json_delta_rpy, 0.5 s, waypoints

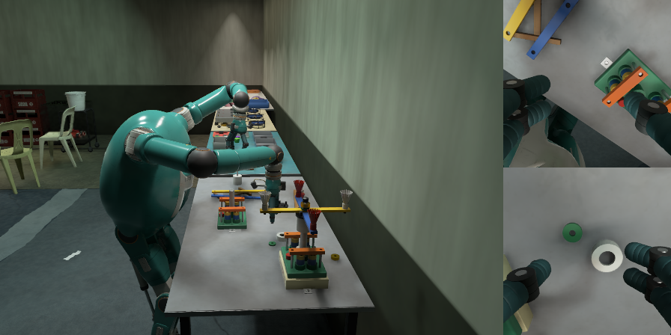R 519 -200 914, 1 2 -100, -3 100 2, 59, tips 0 -39 145, 12 38 147, -12 38 146. L 327 142 1064, -8 -5 -100, 74 -67 -3, 59, tips 0 39 146, 12 -37 146, -12 -38 146. Base. Camera 605 -1543 1506, -12 95 -29, 99 13 1

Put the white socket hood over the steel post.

{"right": {"position": {"x": 35.7, "y": 26.8, "z": -63.6}, "rotation": {"roll": -1.2, "pitch": 0.6, "yaw": -6.5}, "thumb": {"thumb_x": 0.0, "thumb_y": -0.1, "thumb_z": -0.2}, "index": {"index_x": 0.0, "index_y": 0.9, "index_z": -0.1}, "middle": {"middle_x": 0.0, "middle_y": 0.3, "middle_z": 0.0}}, "left": {"position": {"x": -5.4, "y": 91.8, "z": 42.6}, "rotation": {"roll": -2.9, "pitch": 1.1, "yaw": 20.0}, "grip": 0.48, "thumb": {"thumb_x": 0.0, "thumb_y": 0.6, "thumb_z": 0.0}, "index": {"index_x": 0.0, "index_y": 0.0, "index_z": -0.2}, "middle": {"middle_x": 0.0, "middle_y": -0.7, "middle_z": -0.2}}, "base": {"forward": -0.2, "left": 0.0, "turn_left": 0.0}}
